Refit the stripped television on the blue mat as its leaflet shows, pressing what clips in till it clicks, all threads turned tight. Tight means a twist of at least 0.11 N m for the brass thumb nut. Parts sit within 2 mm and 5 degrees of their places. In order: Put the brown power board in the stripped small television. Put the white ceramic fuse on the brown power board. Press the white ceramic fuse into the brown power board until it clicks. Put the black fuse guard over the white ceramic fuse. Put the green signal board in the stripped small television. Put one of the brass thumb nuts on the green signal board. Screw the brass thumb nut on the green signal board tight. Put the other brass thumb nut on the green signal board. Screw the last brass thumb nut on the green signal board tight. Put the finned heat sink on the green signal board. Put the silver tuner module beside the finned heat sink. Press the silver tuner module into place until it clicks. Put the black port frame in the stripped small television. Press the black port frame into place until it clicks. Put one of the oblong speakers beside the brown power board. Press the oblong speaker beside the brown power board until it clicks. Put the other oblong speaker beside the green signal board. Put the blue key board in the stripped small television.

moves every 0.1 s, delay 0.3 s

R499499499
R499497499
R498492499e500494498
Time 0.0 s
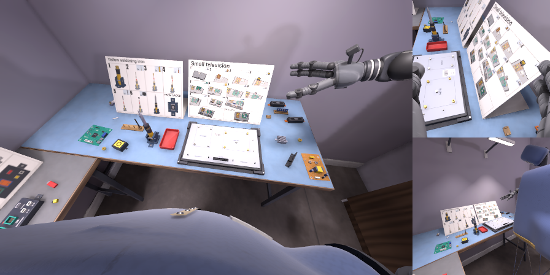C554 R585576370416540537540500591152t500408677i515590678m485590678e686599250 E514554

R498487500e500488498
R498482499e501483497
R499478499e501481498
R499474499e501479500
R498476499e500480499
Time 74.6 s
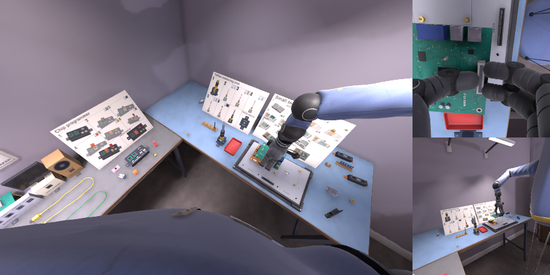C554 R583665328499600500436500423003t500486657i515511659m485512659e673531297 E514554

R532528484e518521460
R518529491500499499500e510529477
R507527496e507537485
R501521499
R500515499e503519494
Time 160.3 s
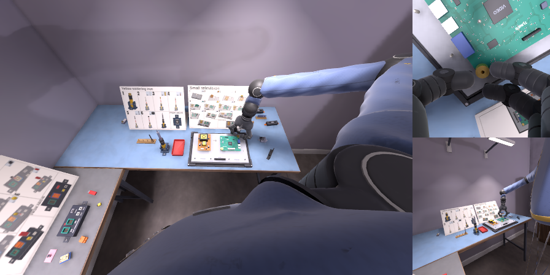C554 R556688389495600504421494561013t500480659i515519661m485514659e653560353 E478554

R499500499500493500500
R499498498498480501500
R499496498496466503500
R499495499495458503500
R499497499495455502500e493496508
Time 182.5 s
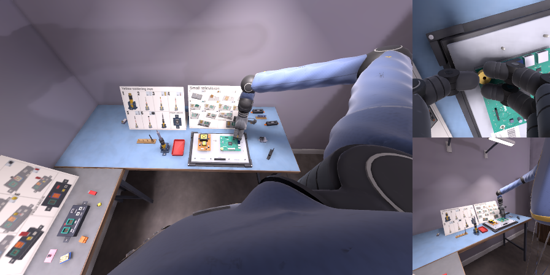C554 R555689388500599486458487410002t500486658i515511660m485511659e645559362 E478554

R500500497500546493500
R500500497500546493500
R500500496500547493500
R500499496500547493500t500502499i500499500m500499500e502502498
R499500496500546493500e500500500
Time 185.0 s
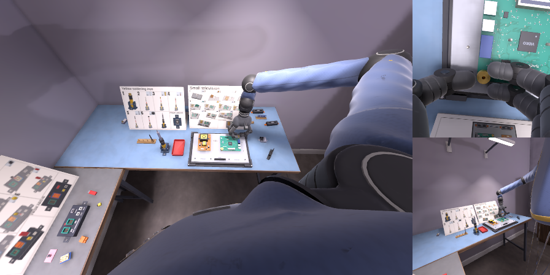C554 R555688387500599486401498490014t500481659i515517660m485519660e646561360 E478554

R498499500500455507500e498496502
R498498500500455506500
R497498500501455507500
R497499499501455507500
R498498499500455506500e497496503
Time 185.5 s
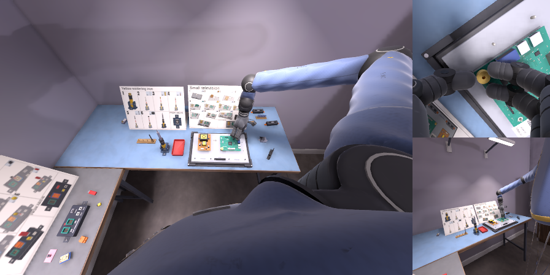C554 R555688388500599486445488417013t500481659i515517660m485517660e645559361 E478554

R498498499500454506500
R497499499500455507500
R498499498500455507500e499497501
R498498498500455507500
R498498497500455507500
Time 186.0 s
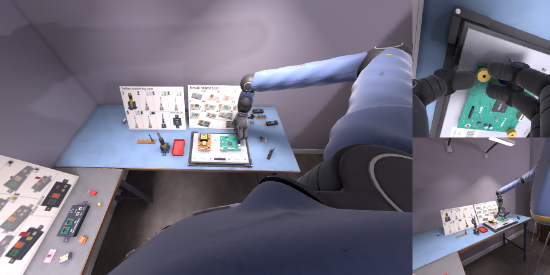C554 R554688388500599486531487406013t500481659i515517660m485517660e644557363 E478554

R498498497501455507500e500498500
R499498497501455507500
R499498497500455507500
R500499497500454506500e499496501
R500498497500454506500
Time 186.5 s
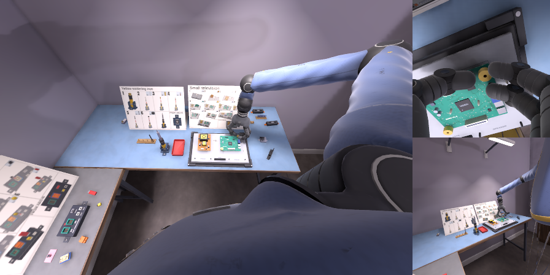C554 R553688388499599486593496464014t500481659i515518660m485517660e643556363 E478554

R499498497500455507500
R500500497500455507500e501497499
R501502497500455507500
R500502498500463506500
R501501498500480503500
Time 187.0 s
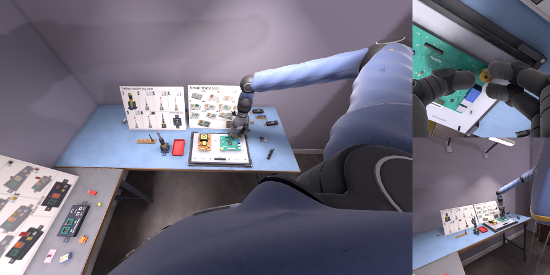C554 R553688387499599486586508550013t500481659i515517660m485517660e643554363 E478554

hold
hold
Rt500502500i500498500m500498500
Rt500505500i500495500m500495500
hold
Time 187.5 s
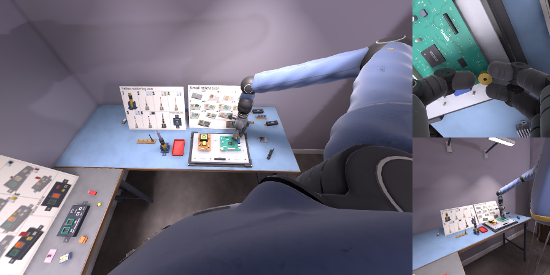C554 R553689386499599486556512582013t500481659i515517660m485517660e643553364 E478554

Rt500504500i500495500m500501500
Rt500504500i500501500m500501500
Rt500500499i500499499m500498499
Rt500501498i500497498m500495498
Rt500501498i500495498m500494498
R499499499500501500500
R498498498500509498500t500502498i500496498
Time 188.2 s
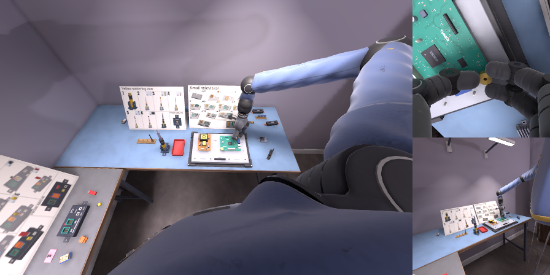C554 R553689386499599486557512582006t500487659i515514660m485515660e643553364 E478554

R498498499500520496500t500503498
R498499499500532495500m500496498e500502500
R498499500501542494500t500502500
R498499500501545493500t500501500i500498499m500497499
R499499500500546493500e500504500
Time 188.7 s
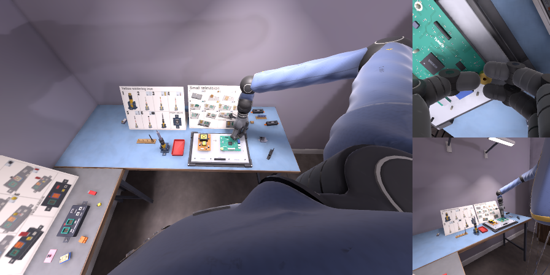C554 R553689387500599485573510567003t500487657i515512660m485513660e642554364 E478554

R499499500500547493500
R499499500500547493500
R500499500500546493500e501504499
R500499500500546493500
R500500500501546493500
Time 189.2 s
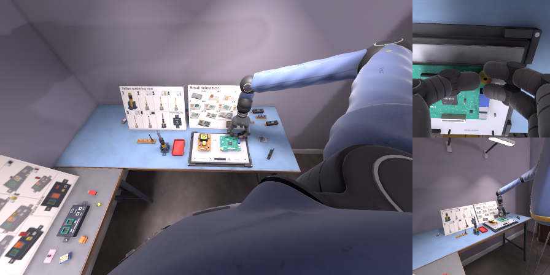C554 R553689387499599486599499486002t500488656i515512660m485513660e642555363 E478554

R500500499501546493500e501503499
R501500499500546493500
R501499499500546493500t500503499i500497498m500496498
R501500499500547493500
R501500498500547493500e502503498
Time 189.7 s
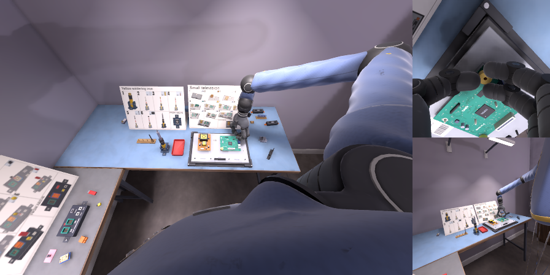C554 R553689389499599487551489415002t500487657i515512660m485513660e643557363 E478554

R501500498500546493500
R501500498500546493500
R501500497500546493500
R501500497499546493500e501503499
R500500497499546493500
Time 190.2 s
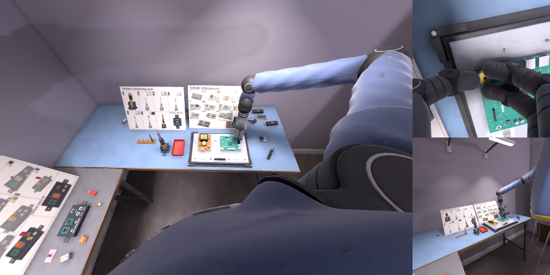C554 R555690389499599487464487407002t500487657i515511659m485511658e645559362 E478554

R500500497500546493500
R500500497500547493500e502503498
R500499496500546493500
R499499496500546493500t500503499i500499500m500499501
R499500496500546493500
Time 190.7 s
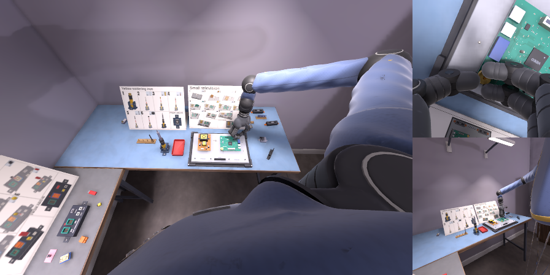C554 R555689388499599486405495470001t500487657i515510658m485511658e646561360 E478554

R499500496500546493500t500502500i500500501e501502499
R498500496500546493500e500501500
R498500496499547493500e498503501
R498500497499541494500
R498500497500522496500t500502499
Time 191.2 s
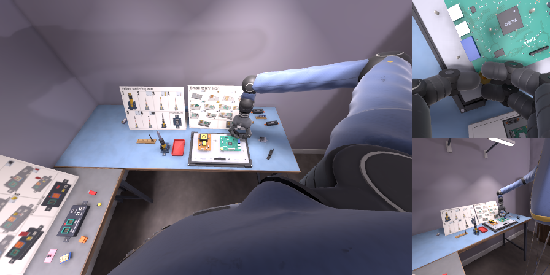C554 R555689387500599486417507555000t500487658i515509658m485510658e646562360 E478554

hold
R499501498500501500500m500498500
Rt500503498i500499500
R499500498500499500500
R499497498500496500500t500500499i500502501m500500501
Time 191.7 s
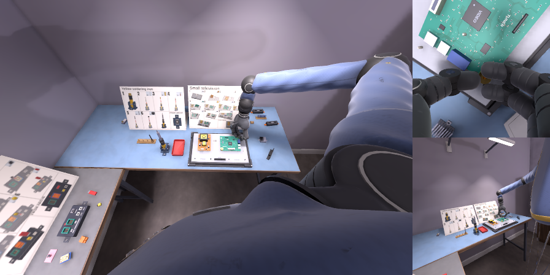C554 R555689386500599486452513587000t500487658i515509658m485511658e646563360 E478554

R499495498500489502500t500496500i500506501m500504501
R500496499500473504500t500494500i500508501m500506501
R500498500500460506500t500495501m500506501
R499498500500455507500m500506502e498496502
R499499500501454507500
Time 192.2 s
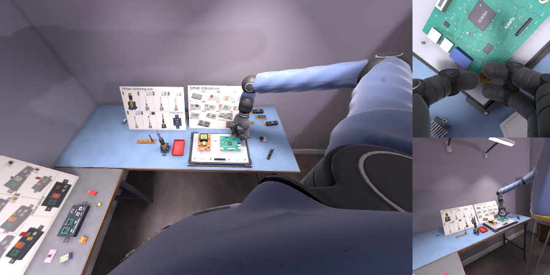C554 R555688386500599485441511580004t500486658i515512659m485512659e646563359 E478554

R499499501501453507500m500505502
R500499500500454506500m500502500
R500498501500455506500m500499499e498498502
R499499501500455507500
R499499501500454507500e498496502
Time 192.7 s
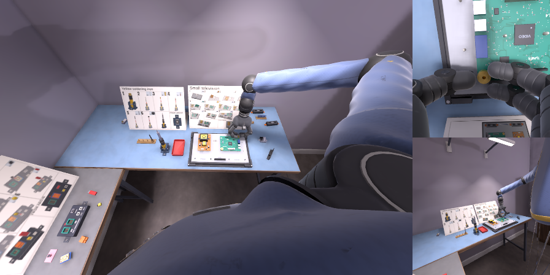C554 R555688387500599486400501506014t500482659i515517660m485519661e646562360 E478554

R499498501500454507500m500499500
R498498500500455507500
R497499500501455507500
R497499500501455507500e498497502
R497499499500455506500
